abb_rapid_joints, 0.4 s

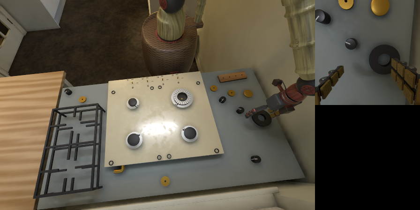R joints -29 32 30 70 -1 48 34, 619 327 74, 0 -1 -100, 7 100 -1, 113. Torso joints 268. Base. Camera 781 -193 747, -42 5 -91, 18 98 -4
MoveAbsJ [-29.2,31.5,30.0,70.3,-0.7,48.2,33.5], vmax, fine, tool0;
g_MoveTo 112.8;
Set_torso [268.3];
Set_base [0.0,0.0,0.0];

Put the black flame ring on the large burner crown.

MoveAbsJ [-32.7,36.2,28.5,65.8,-0.3,49.4,35.9], vmax, fine, tool0;
Set_base [0.1,0.0,0.0];
